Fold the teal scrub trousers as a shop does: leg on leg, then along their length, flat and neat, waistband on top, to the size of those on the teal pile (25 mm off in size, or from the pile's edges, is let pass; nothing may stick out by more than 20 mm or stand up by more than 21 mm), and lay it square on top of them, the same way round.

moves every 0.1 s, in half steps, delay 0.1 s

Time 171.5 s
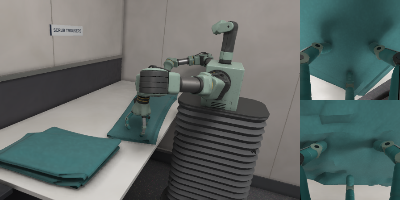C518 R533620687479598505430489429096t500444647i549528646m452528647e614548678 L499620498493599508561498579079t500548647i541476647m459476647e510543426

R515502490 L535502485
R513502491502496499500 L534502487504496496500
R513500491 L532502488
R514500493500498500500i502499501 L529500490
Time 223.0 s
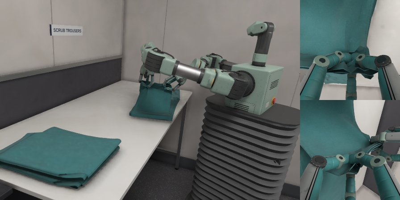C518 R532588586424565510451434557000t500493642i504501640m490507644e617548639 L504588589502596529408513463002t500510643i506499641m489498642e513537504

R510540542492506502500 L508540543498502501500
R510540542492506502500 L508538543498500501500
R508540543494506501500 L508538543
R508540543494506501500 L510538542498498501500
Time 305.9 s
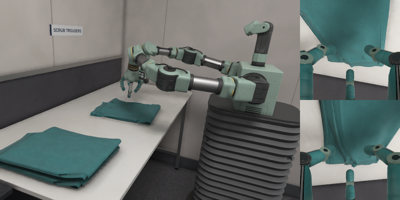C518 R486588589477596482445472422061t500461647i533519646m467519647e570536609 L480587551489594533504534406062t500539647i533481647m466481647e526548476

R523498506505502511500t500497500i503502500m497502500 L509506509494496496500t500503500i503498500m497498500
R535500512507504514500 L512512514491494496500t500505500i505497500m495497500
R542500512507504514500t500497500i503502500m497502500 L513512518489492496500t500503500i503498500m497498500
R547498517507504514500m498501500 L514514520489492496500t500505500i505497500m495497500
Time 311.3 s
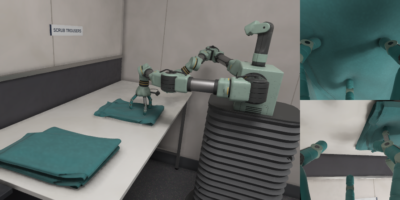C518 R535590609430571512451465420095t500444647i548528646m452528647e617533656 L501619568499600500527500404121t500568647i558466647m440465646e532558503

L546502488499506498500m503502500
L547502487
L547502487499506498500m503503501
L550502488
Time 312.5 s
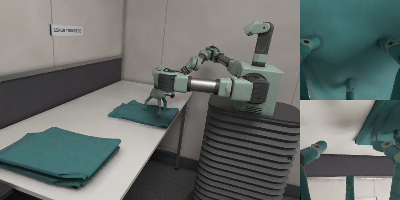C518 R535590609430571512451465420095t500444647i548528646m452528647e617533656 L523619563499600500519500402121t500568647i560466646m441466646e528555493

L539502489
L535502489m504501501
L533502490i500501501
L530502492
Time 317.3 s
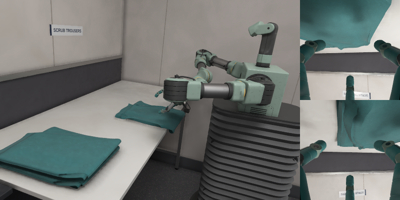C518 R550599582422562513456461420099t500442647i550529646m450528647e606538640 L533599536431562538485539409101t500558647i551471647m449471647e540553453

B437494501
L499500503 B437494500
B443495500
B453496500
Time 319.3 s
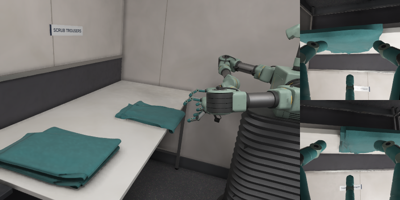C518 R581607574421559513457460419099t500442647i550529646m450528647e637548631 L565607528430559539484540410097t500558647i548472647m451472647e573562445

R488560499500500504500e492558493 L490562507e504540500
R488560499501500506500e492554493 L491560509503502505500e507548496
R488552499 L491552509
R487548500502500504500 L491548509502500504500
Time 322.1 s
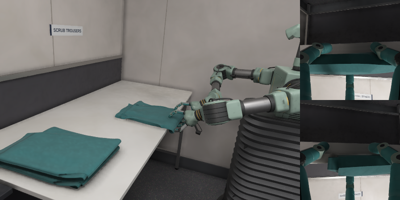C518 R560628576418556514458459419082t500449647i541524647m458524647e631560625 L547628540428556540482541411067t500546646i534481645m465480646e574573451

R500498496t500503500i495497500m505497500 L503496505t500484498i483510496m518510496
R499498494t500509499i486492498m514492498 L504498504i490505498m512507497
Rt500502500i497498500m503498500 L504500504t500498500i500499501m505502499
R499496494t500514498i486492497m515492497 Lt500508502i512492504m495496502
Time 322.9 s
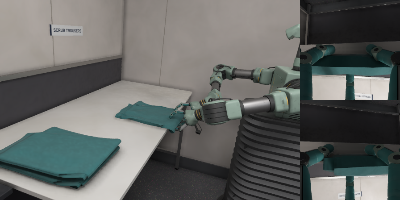C518 R559627575418556514458459419072t500456647i537521646m461522647e630561624 L548628541428556540482541411072t500544647i537479647m461478647e574573453

Rm499501500 Lm497498500
Rm502499500 Lm501501500
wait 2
R501496497t500502500i498499500m503498500 L503496501t500498500i498501500m503502500
R500496496t500505499i494497499m506497499 L502496504t500494499i492504499m507504499
Rt500516497i480489495m520489495 L503496505t500481495i476513493m523513493
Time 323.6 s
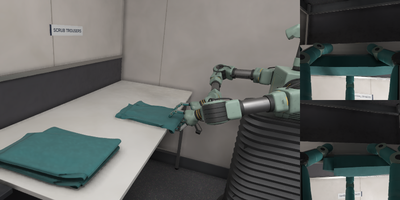C518 R559627575418556514458459419072t500456647i538522647m462522647e630561624 L548628541428556540482541411072t500544647i538478647m461478647e574573453

R500498496t500505500i496498500m504498500 Lt500469489i463521482m537521483
R500498496t500507499i493496499m508495499 L504496503t500467486i462522478m539522478
Rt500515496i484491494m519489493 L505500502t500480494i479512490m527516487
Rt500518495i480488492m522487492 Lt500495502i496502502m517510494
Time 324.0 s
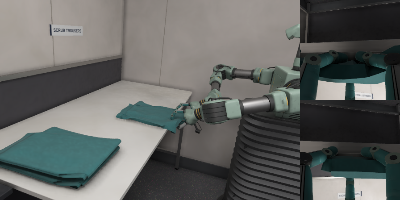C518 R559627574418556514458459419050t500466645i527516645m471517645e629561624 L547626542427555540482541411011t500512636i506499633m480490640e574573454

Rt500493502i508505503m493504502 Lt500505506i504495507m512505498
Ri518510506m487507504 Lt500506505i505494507m509503500
Ri522513507m485508504 Lt500502504i503495506m510504500
R500500500i509506502m490506502 Lt500497502i497499502m513506498
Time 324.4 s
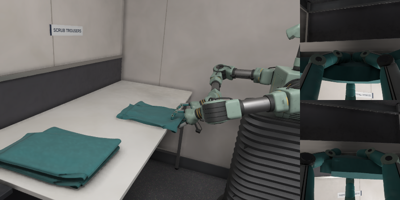C518 R559627574418556514458459419057t500464646i531518647m467519647e629561623 L548626542427555540482541411018t500515643i511496642m479489644e574573454

Ri502501500 Lt500485494i483508491m526514488
R502498499i498499499 L502498499500500500500t500479488i475512482m534518479
Rm502499499 L502500499
Rm505497499 Li482508487
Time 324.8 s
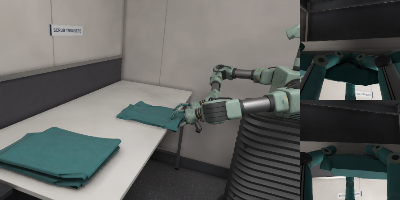C518 R559627574418556514458459419064t500463647i533519647m462522648e629561623 L547625543426554541481542411006t500508642i505500640m482490645e574573453

Rm505497499 Li482508487m531517480
hold
Rm503498500 Lt500488493i484506489m528515483
Rt500501500i498499500m504498500
Rt500505499i494497499m506496499 Lt500480486i476511479m536520472
R502496499t500513496i485491495m515491495 Lt500478485i474512478m538521470
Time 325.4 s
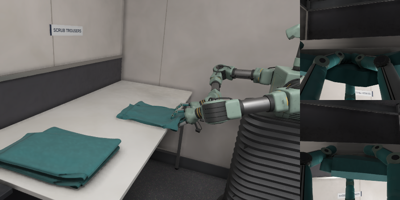C518 R559627574418556514458459419058t500463647i532518647m467519647e629561623 L547625543426554541481542411006t500508642i505500640m483491645e574573453

R502494499t500522493i475485489m526485489 Li474512477m538521469
R504494498t500524490i472484485m531483484
R505496497t500515495i482490492m523487490 L505508497t500479485
R507500496t500505500i493497499m515491494 L505508497497500495500
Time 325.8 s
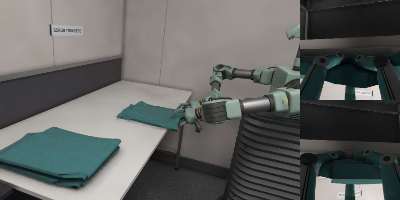C518 R559626574418555514459459419014t500486639i509504637m481510642e629560624 L547624543426554541481542411005t500507642i505499640m484491645e574573453

R507500496t500497503i501502503m510495497
Rt500491505i509507506m502500501 L505508497
R505498497t500486506i515511508m496503503
R504496498t500490505m497502503
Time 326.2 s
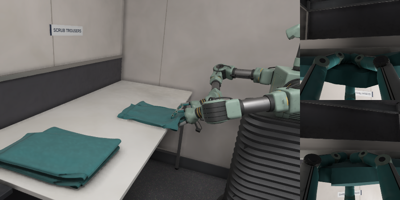C518 R559626574418556514458459419021t500482643i513506641m480511644e629560624 L547624543427554541482542411005t500507642i505499640m484491645e574573453

R504494498t500494503i510507505m498502503 L505508497
R502492499t500501501i502501502m502500501
R502492499t500509497i490494496m510495496 L506506499497502495500
R502490499t500519492i476487488m522488489 L508506498
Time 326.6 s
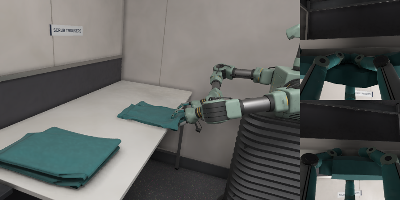C518 R560625573418556514458459419036t500475647i524513648m478513647e629559624 L548624543427554541482542411005t500507642i505499640m484491645e574573453

R501492497t500526486i467481478m531482479
R504492498t500524486i470483478m531482477
R504496498t500518489i476488482
Rt500516491i479492485m531481476
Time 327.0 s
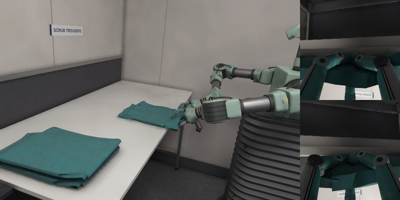C518 R559623573418556514458459419005t500491640i505499638m486509644e629559624 L548624543428555541481542411005t500507642i505499640m484491645e574572453

Rt500518489i478491483m533480474 L505506497
Rt500519488i477491482m533480473
Rt500520487i476490480m533480472
Rm534479472 L504506498498500496500i474513477
Ri475490480
L504506498
Rt500521486m534479471
hold
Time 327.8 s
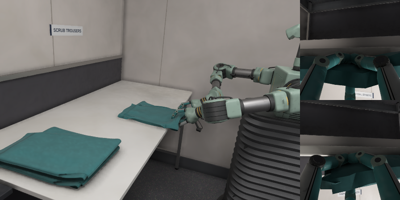C518 R559623573418556514458459419004t500491642i506499640m486509645e629559624 L548624543428556541482542411004t500507642i505499640m484491645e574572453

Ri474489479
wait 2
R502492499i474489478 L504500498
R500486500m535479470 L502492499
R498476501 L500480500
R496470502 L496472502
R496464502t500522485 L495464503497500499500
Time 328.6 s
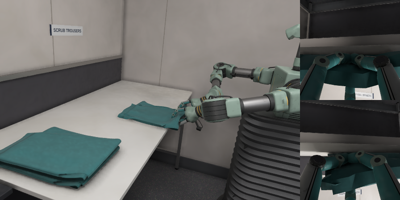C518 R559621573418556514458459419004t500491642i506499640m487509645e629556624 L548622543428557541482542411004t500507642i505499640m485492645e573570453

R495460503e501468502 L495460503m536521469e497482504
R493456504e501464502 L493456504e494462505
R491454504m534478469e503462501 L489454505e495462503
R487452506e504464503 L485450505e495456507
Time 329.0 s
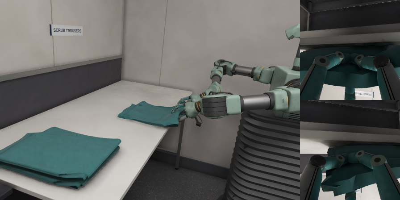C518 R557614574418556514458459419004t500492642i506499640m487510645e630551625 L546615543429557540482541410004t500508642i505499640m485492645e572564454

R486450507e505464502 L483448506
R482448509e505462502 L479444508
R481448507e505462502 L479446508
R479444508e504462498 L478444509
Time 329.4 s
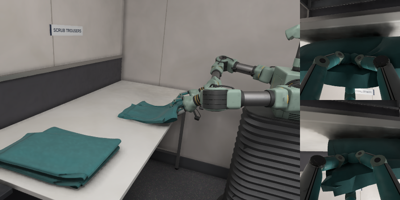C518 R554606576418556514458459419004t500492642i506499640m487510645e631544625 L543607545429557540482541410004t500508642i505499640m485492645e572558454

R479446508e507462501 L478446509
R480448510e506466499 L478448509
R479446511e505468497 L476446510
R478444509e505466497 L474444511t500478485
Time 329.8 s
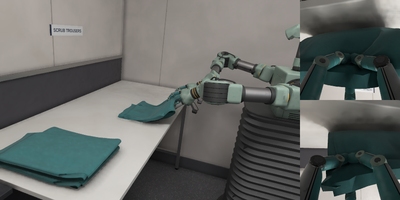C518 R550597577418556513458459419004t500492642i506499640m487510645e632537625 L538598547429557540482541410004t500508642i505499640m485492645e572551454

R476446510e504468496 L474446511
R476446510e504472494 L472446512
R474446511e504472494 L472446512
R472446512e504472494 L472446512t500478484
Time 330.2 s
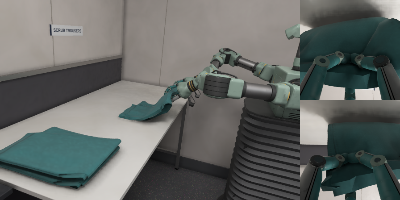C518 R545588579418556514458459419004t500492642i506499640m487510645e633531624 L533589549429557540482541410004t500508642i505499640m485492645e572545456

R472448512e503474492 L470448511
R472448512e503474492 L470448511
R471448510 L468448512
R470446511 L468446512
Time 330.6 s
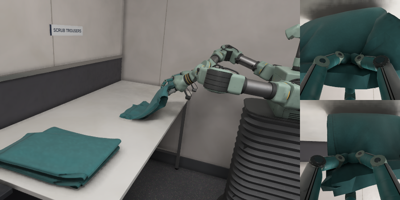C518 R540580581418556514458459419004t500492642i506499640m487510645e634526623 L527581551429557540482541410004t500507642i505499640m485492645e572541457

R468446512 L466448513
R467448514 L466450513
R467450514 L465450515
R465450515 L463450516
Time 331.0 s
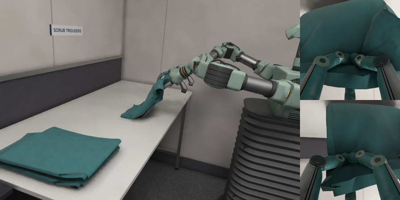C518 R533572584419556514458459419004t500492642i506499640m487510645e634522621 L521572554429557540482541410004t500507642i505499640m485492645e573537460

R465450515 L463452516
R464454513 L462454514
R465456515 L464458513
R464460513 L462460514
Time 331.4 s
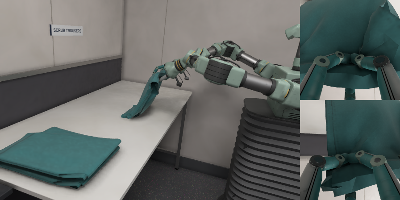C518 R526564586419556513458459419004t500492642i506499640m487509645e632520618 L514565557429557540482541410004t500508642i505499640m485492645e573534464

R463460516 L461460515
R461462515 L459462516
R458462519e479502472 L457462517
R457464517e475504468 L457464517
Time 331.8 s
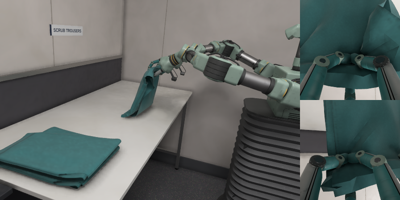C518 R519558590419557513458459419004t500492642i506499640m487510645e630520614 L506559560429558540482541410004t500507642i505499640m485492645e574532471

R458464519e475506468 L457466517
R461466515 L461468515
R465470515 L464470513
R470474513 L470474513
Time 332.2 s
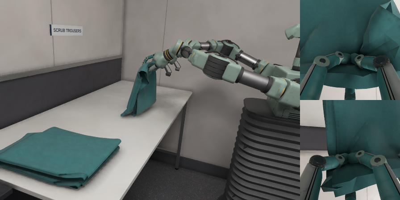C518 R511553593419557513458459419004t500492642i506499640m487510645e626520609 L498554563429558540482541410004t500508642i505499640m485492645e576532479

R477478512 L476478510
L487484504
hold
R504494498 L504494498
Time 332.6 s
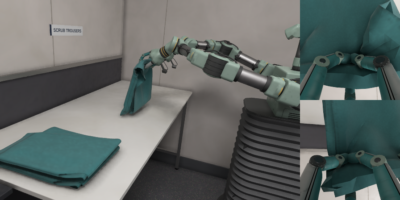C518 R508551594419557513458459419004t500492642i506499640m487510645e624521607 L494552565429558540482541410004t500508642i505499640m485492645e577531484

hold
hold
hold
hold
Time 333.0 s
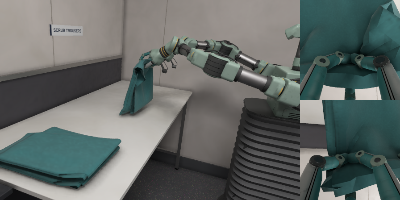C518 R508551594418556514458459419004t500492642i506499640m487510645e624521607 L494552565429557540482541410004t500508642i505499640m485492645e577531484

hold
R505494497
hold
hold
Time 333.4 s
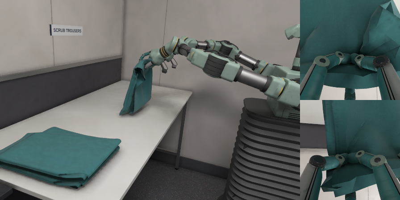C518 R508550594418556514458459419004t500492642i506499640m487510645e624521606 L494552565429557540482541410003t500508642i505499640m485492645e577531484

hold
hold
hold
hold
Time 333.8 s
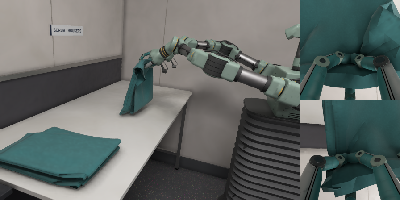C518 R508550594418556514458459419004t500492642i506499640m487510645e624521606 L495552565429557540482541410003t500508642i505499640m485492645e577531484

hold
hold
hold
hold
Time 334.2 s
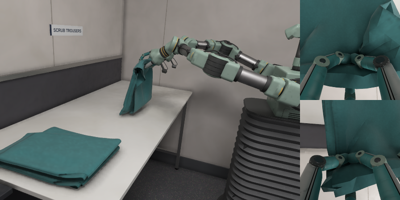C518 R508550594418556514458459419004t500492642i506499640m487510645e624521606 L494552565429557540482541410003t500508642i505499640m485492645e577531484

hold
hold
hold
hold
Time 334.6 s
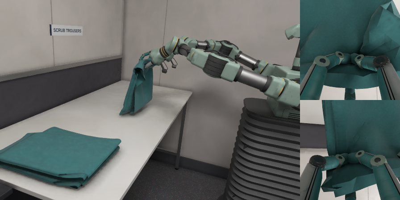C518 R508550594418556514458459419004t500492642i506499640m487510645e624521606 L494552565429557540482541410003t500508642i505499640m485492645e577531484

hold
hold
hold
hold
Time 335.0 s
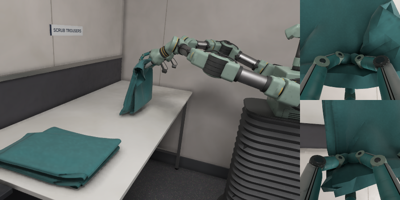C518 R508550594418556514458459419004t500492642i506499640m487510645e624521606 L494552565429557540482541410003t500508642i505499640m485492645e577531484

hold
hold
hold
R504488498e495498494 L505488497e503494510
R504474498e495486494 L505474497e503480510
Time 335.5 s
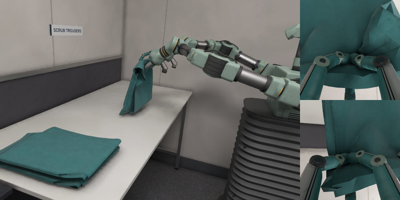C518 R508550594419556514458459419004t500492642i506499640m487510645e624521606 L495552565429557540482541410003t500508642i505499640m485492645e577531484

R504454498e495468494 L505454497e503464510
R505440497e496458496 L505440497e502452513
R505428497e495450494 L505430497e503446514
R505430497e495450494 L505432497e503446514
